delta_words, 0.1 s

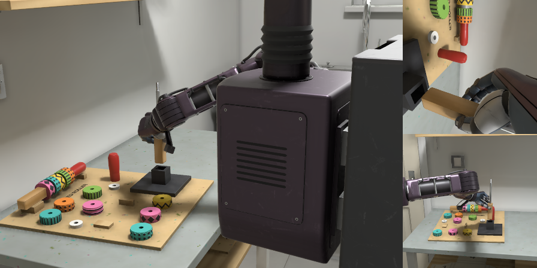R -122 395 1270, 26 59 77, -95 0 32, 19, tips 13 23 104, 20 55 105, 6 55 105, -9 35 47, -18 35 43. Base. Camera 541, -1 29 96, 100 2 0

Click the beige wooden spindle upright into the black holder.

R down 3 near 1 tipaway 1 close 15t502520493i499489497m499490496r500500500l501499501 B500500500
